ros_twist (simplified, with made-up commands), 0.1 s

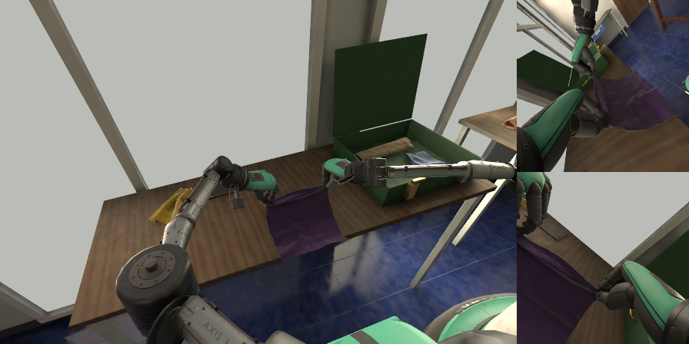R 568 -53 143, 27 2 -96, 96 8 27, 0, tips 16 43 124, 22 51 126, 3 47 124, -13 47 121, -28 49 109. L 568 150 140, 13 -14 -98, -1 99 -15, 0, tips 13 -44 124, 23 -49 125, 3 -51 127, -12 -47 121, -28 -49 109. Base. Camera 56 294 700, 75 -18 -63, -29 -95 -8

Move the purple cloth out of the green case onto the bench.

right_twist: {linear: {x: 0.056, y: 0.002, z: -0.038}, angular: {x: 0.00, y: 0.00, z: 0.00}}
right_gripper: {position: 0.000}
right_thumb: {thumb_x: 0.000, thumb_y: 0.000, thumb_z: 0.000}
right_index: {index_x: 0.000, index_y: 0.000, index_z: 0.000}
right_middle: {middle_x: 0.000, middle_y: 0.000, middle_z: 0.000}
right_ring: {ring_x: 0.000, ring_y: 0.000, ring_z: 0.000}
right_little: {little_x: 0.000, little_y: 0.000, little_z: 0.000}
left_twist: {linear: {x: 0.058, y: -0.002, z: -0.034}, angular: {x: 0.00, y: 0.00, z: 0.00}}
left_gripper: {position: 0.000}
left_thumb: {thumb_x: 0.000, thumb_y: 0.000, thumb_z: 0.000}
left_index: {index_x: 0.000, index_y: 0.000, index_z: 0.000}
left_middle: {middle_x: 0.000, middle_y: 0.000, middle_z: 0.000}
left_ring: {ring_x: 0.000, ring_y: 0.000, ring_z: 0.000}
left_little: {little_x: 0.000, little_y: 0.000, little_z: 0.000}
cmd_vel: {linear: {x: 0.000, y: 0.000}, angular: {z: 0.00}}
